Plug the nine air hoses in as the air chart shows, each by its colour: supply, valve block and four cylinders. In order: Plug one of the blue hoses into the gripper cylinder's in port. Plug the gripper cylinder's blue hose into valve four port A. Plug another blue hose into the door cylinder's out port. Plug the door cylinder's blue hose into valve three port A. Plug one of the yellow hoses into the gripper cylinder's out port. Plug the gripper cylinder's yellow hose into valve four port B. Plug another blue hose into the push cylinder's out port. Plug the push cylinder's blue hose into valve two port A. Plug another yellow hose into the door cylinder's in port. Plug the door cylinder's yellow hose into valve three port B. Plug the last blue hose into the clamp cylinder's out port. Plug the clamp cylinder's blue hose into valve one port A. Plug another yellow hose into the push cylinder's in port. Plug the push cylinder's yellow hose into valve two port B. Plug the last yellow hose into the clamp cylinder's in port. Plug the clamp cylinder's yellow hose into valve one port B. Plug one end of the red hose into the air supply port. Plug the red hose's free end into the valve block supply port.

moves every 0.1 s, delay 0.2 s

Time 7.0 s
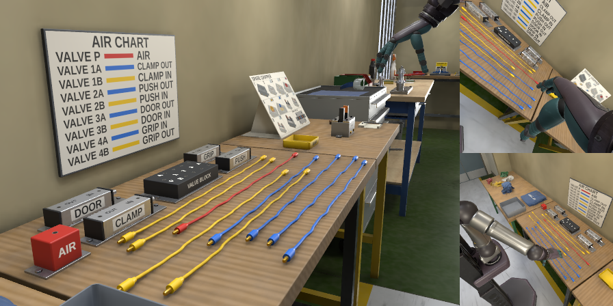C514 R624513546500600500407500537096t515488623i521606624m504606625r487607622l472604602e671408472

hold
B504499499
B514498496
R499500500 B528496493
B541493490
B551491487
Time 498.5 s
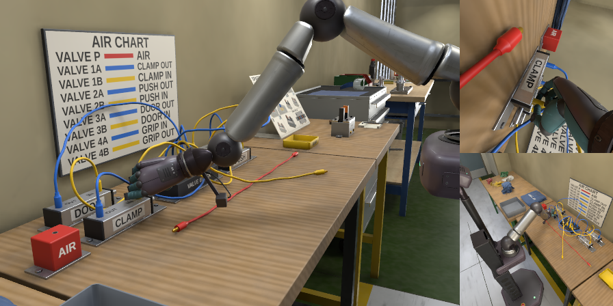C514 R446578471431545557436501423000t516538604i518560609m506545563r489543556l478542551e552483478

Rt501495500i500505499
Rt501490502i500507498m500499505r500499502l500499501
Rm500498507r500498506l501498505
Rt501496501i500502499m500498508r500499504l501497505
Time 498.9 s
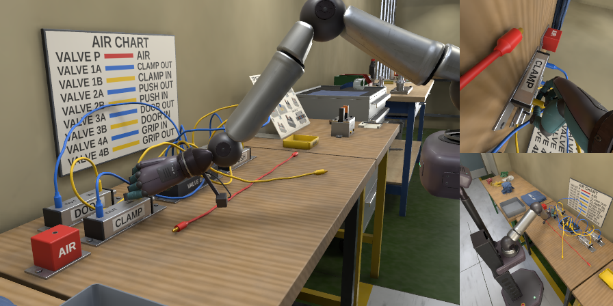C514 R446578471431545557436501423006t516534604i517564609m506545563r489543556l478542551e552483478

Rm500500506r500498506l501499505
Ri500499500m500500503r500499505l500500504
R503497500t500500501m500500504
R511492494m500501504
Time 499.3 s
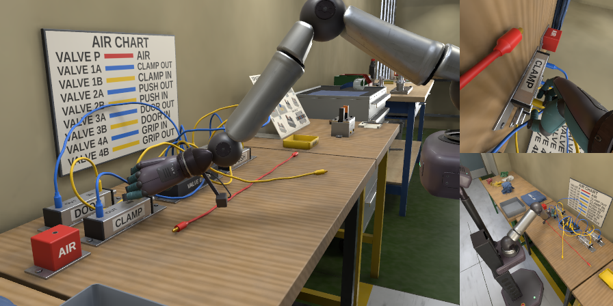C514 R446578471431545557436501423014t517526606i517569608m506543571r490541561l479539556e552483478

R521484486m500501504r500500501l501500501
R535476479499497496500m500501501
R545470477498495490500m500500499
R551466482498493486500
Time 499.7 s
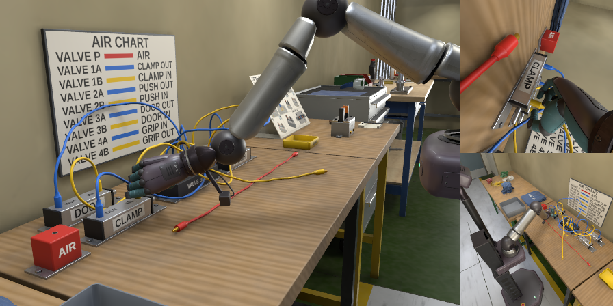C514 R450575468431545557437501423015t517526607i517568608m506544576r490541565l479539559e555476475

R554463488498492484500
R554462495498491483500
R555461500498491482500
R554460504498491482500
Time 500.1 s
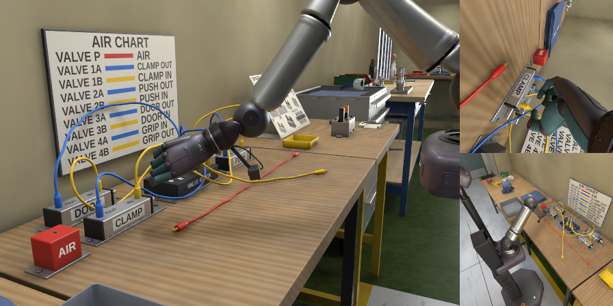C514 R465565462434555551443507418015t517526607i517568608m506544575r490541566l479539559e566462475

R555460505498491482500
R554460506498491482500
R554462509498491482500e557482525
R554467516498491482500e553487522
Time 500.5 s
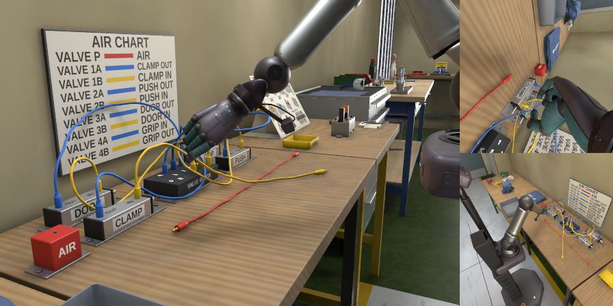C514 R484552462442570542455516412015t517526607i517568608m506544575r490541566l479539559e586448483

R553475525498491482500e548492520
R550485536498491482500
R546494545498491482500
R543500550497491482500
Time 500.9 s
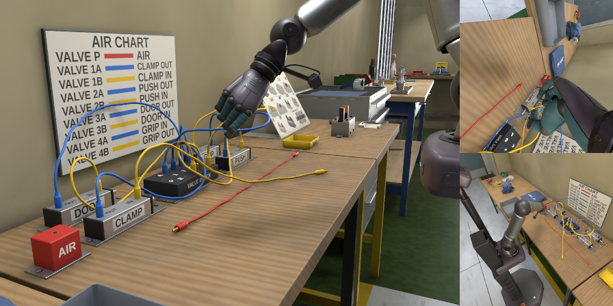C514 R504541466454581535469522408015t517526607i517568608m506544575r490541566l479539559e605443491

R541502552497491482500
R541503553498491482500
R541503553498491482500
R541504553498491482500
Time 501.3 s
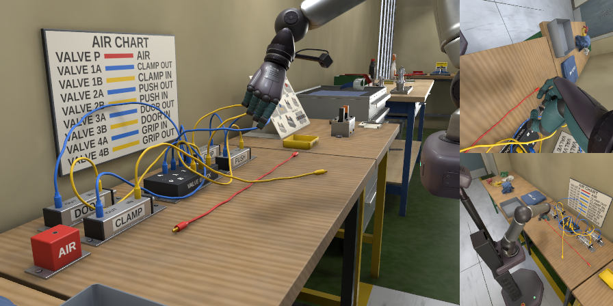C514 R520541482468591528484524404015t517526607i517568608m506544575r490541566l479539559e615445499

R541504553498492482500
R540504553498492482500
R540505553498491482500
R540505552498491482500
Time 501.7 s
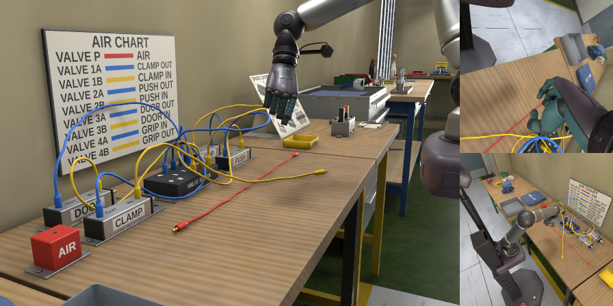C514 R534542500485596523500524403015t517526607i517568608m506544575r490541566l479539559e618448506

R540506552498491482500
R540509552499491482500
R537516550499491482500
R529530545499491482500
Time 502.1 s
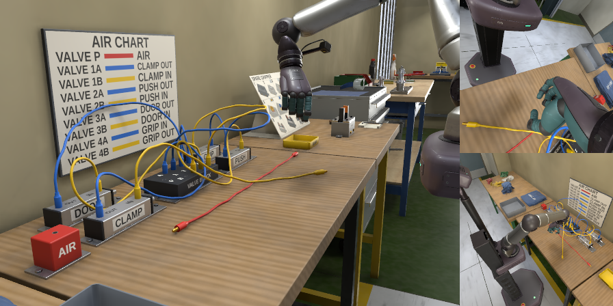C514 R549544518503598520515519403015t517526607i517568608m506544575r490541566l479539559e617454512

R521543538498491481500
R513554531498491481500
R508558525499491482500
R505556521499492484500
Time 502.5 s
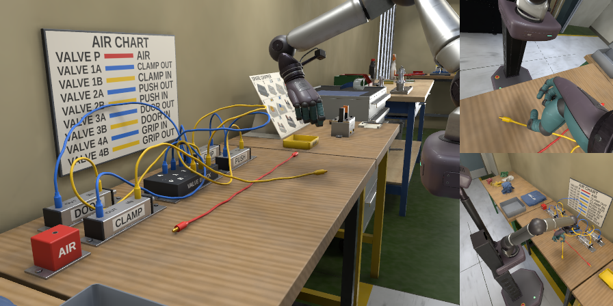C514 R560553534521596519529513405015t517526607i517568608m506544575r490541566l479539559e611463521

R504550518499492486500
R504539514500494489500
R503528509500496493500
R502515504500498496500
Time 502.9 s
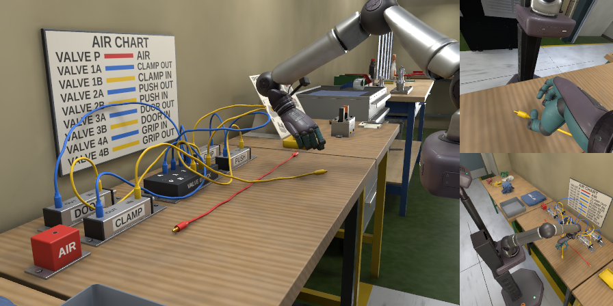C514 R563572542538590520540503408015t517526607i517568608m506544575r490541566l479539559e598480528

hold
hold
hold
hold
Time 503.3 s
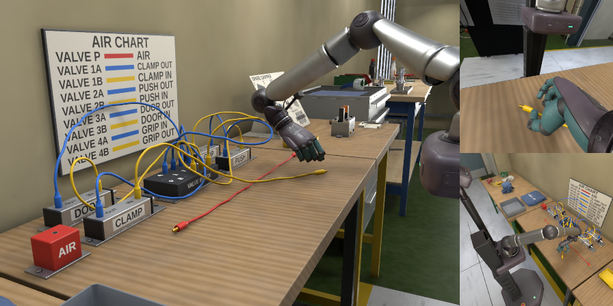C514 R564580545544588521543500410015t517526607i517568608m506544575r490541566l479539559e593487529

hold
hold
hold
hold
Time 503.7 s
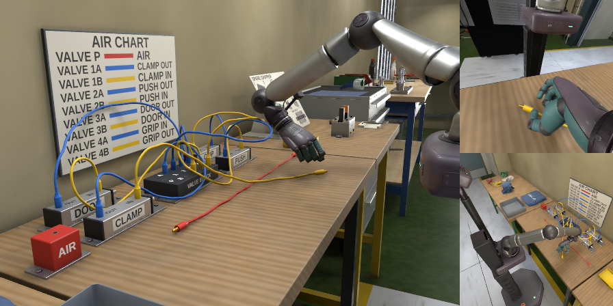C514 R564580545544587521543500410015t517526607i517568608m506544575r490541566l479539559e593487529

R504505501
R507511502501501500500
R510518503500502500500
R511522503500503500500
R509523502e502517508
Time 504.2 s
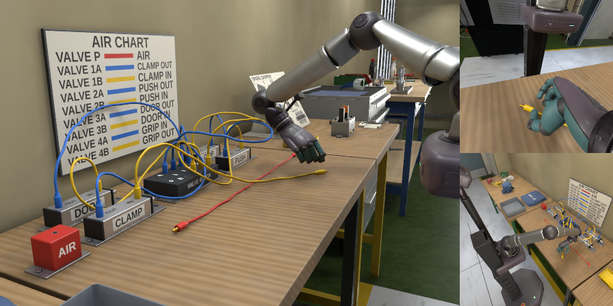C514 R565581545544587521543500410015t517526607i517568608m506544575r490541566l479539559e593488530

R506520501
R503515500
R501510499
R501506499
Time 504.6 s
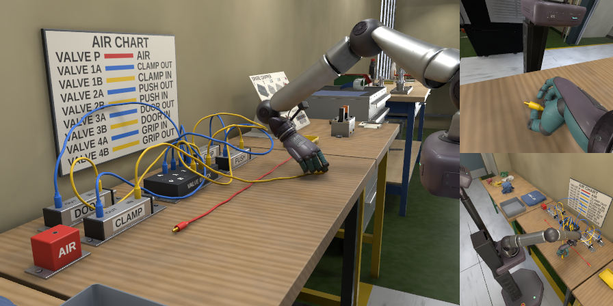C514 R568589546545587520540500408015t517526607i517568608m506544575r490541566l479539559e594493532

hold
hold
hold
hold
